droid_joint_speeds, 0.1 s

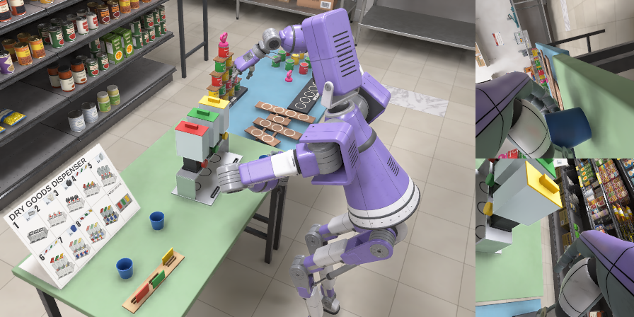R joints 149 60 -110 100 97 -52 -22, 587 -241 310, 31 -22 -92, 57 82 0, 38, tips 15 10 125, 15 83 126, 6 44 74, -10 40 66. L joints 98 25 -127 123 -39 -52 30, 381 -95 41, 87 -30 -40, 32 95 -1, 45, tips 15 -12 124, 23 -72 125, 6 -73 125, -10 -40 62. Torso joints 388. Base. Camera -162 1286 1248, 34 -70 -63, -89 -46 3

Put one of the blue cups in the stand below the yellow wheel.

[0.00, 0.00, 0.00, 0.00, 0.00, 0.00, 0.00, 0.60, 0.000, 0.000, 0.000, 0.000, 0.000, 0.000, 0.000, 0.000, 0.000, 0.000, 0.000, 0.000, 0.00, 0.00, 0.00, 0.00, 0.00, 0.00, 0.00, 0.68, 0.000, 0.000, 0.000, 0.000, 0.000, 0.000, 0.000, 0.000, 0.000, 0.000, -0.011, -0.017, 0.000, 0.000, 0.000, 0.00]
